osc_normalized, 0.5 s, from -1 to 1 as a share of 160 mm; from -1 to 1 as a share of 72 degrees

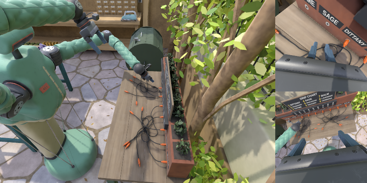R 554 35 1381, 50 0 -87, 1 -100 0, 110. L 849 397 875, 56 29 -78, 46 -89 0, 26. Base. Camera 817 -717 1761, -7 73 -68, 100 8 -1

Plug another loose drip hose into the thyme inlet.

[0.002, -0.001, -0.001, 0.000, 0.000, 0.000, -1.00, -0.210, 0.666, -0.050, -0.007, 0.004, 0.553, 0.53, 0.000, 0.000, 0.000]
